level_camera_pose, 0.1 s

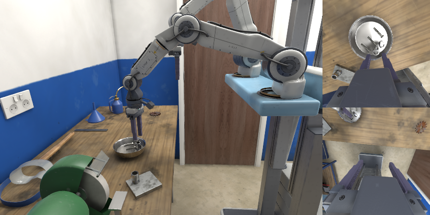R 73 158 943, 0 100 0, 10 0 99, 80. L -125 391 780, 0 100 0, 40 0 91, 34. Camera 1379, -2 32 95, 100 5 0
R518540486500600500510500599080 L469598445500600500540500591034

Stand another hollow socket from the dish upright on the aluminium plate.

L469599445500600500541500591034
